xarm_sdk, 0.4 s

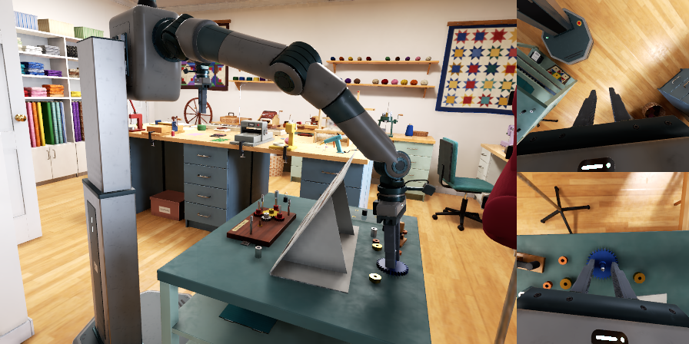R 353 -864 26, 4 -13 -99, -96 -28 0, 40. L 440 279 339, 0 0 -100, 21 98 0, 31. Base. Camera -433 -1224 442, 63 74 -24, 77 -64 4
right.set_servo_cartesian([352.8, -864.1, 26.3, 180.0, -8.1, -73.5])
right.set_gripper_position(265)
left.set_servo_cartesian([439.5, 278.5, 339.2, 179.8, -0.1, 168.0])
left.set_gripper_position(203)
base.move(0.0, 0.0, 0.0)

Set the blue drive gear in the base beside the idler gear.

right.set_servo_cartesian([352.5, -864.4, 26.0, 179.9, -8.1, -73.5])
right.set_gripper_position(0)
left.set_servo_cartesian([439.8, 278.2, 339.2, 179.8, -0.1, 168.0])
